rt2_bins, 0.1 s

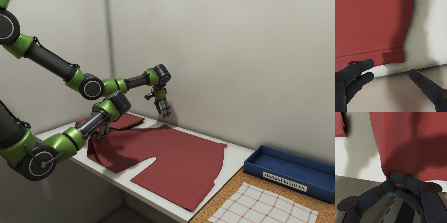R 363 214 114, -25 34 -91, 53 -73 -42, 0, tips 0 -5 141, 12 7 144, -12 5 144. L 706 439 94, 16 -3 -99, -24 97 -6, 55, tips 0 36 146, 12 -35 147, -12 -35 147. Base. Camera 407 -853 588, 23 91 -34, 97 -25 -1

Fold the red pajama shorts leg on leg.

0 128 128 128 128 128 128 255 128 128 128 128 128 128 128 128 128 128 128 125 128 128 128 145 128 128 128 128 128 128 128 128 128 128 128 128
